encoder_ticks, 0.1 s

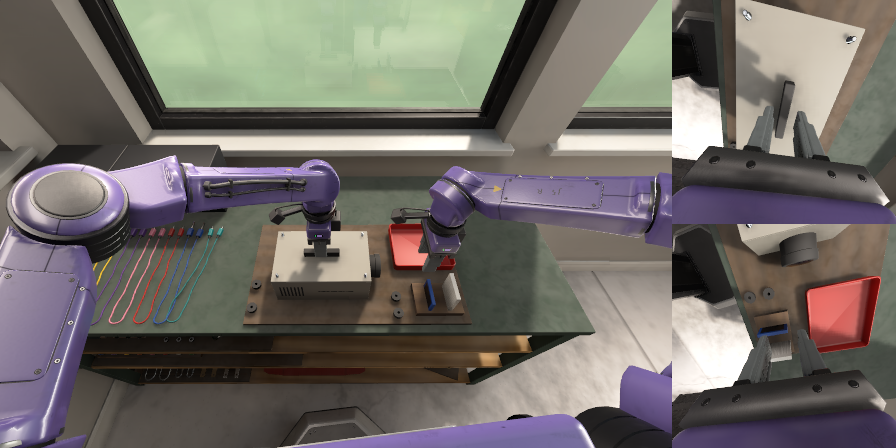R joints 120 57 46 117 75 79 -55, 446 -250 169, 0 0 -100, 100 -10 0, 38. L joints 103 7 61 79 -48 -79 -9, 515 -10 153, 0 1 -100, 100 -9 0, 30. Torso joints 818. Base. Head -6 52. Camera 125 -8 727, 62 -6 -78, -10 -100 0
3417,2692,2572,3374,2897,2952,1425,38,3225,2129,2737,2950,1502,1153,1950,30,818,0,0,2048,1983,2634

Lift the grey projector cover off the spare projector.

3418,2693,2572,3375,2897,2953,1424,38,3194,2124,2732,2938,1470,1173,1943,30,817,0,0,2048,1983,2634
